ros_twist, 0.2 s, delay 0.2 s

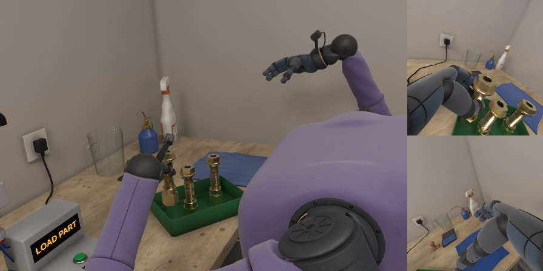R 334 -440 318, 63 57 -53, 67 -74 -1, 83, tips 17 -11 104, 26 92 107, 7 92 107. L 507 -59 158, -18 -82 -54, -98 21 0, 16, tips 16 -24 105, 26 -56 106, 7 -56 106. Camera 39 660 532, 42 -85 -32, -90 -43 -6

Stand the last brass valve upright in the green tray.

right_twist: {linear: {x: 0.000, y: 0.000, z: 0.000}, angular: {x: 0.00, y: 0.00, z: 0.00}}
right_gripper: {position: 0.083}
right_thumb: {thumb_x: 0.000, thumb_y: 0.000, thumb_z: 0.000}
right_index: {index_x: 0.000, index_y: 0.000, index_z: 0.000}
right_middle: {middle_x: 0.000, middle_y: 0.000, middle_z: 0.000}
left_twist: {linear: {x: 0.046, y: -0.053, z: -0.001}, angular: {x: 0.00, y: 0.00, z: 0.00}}
left_gripper: {position: 0.002}
left_thumb: {thumb_x: 0.000, thumb_y: 0.000, thumb_z: 0.000}
left_index: {index_x: 0.000, index_y: 0.000, index_z: 0.000}
left_middle: {middle_x: 0.000, middle_y: 0.000, middle_z: 0.000}
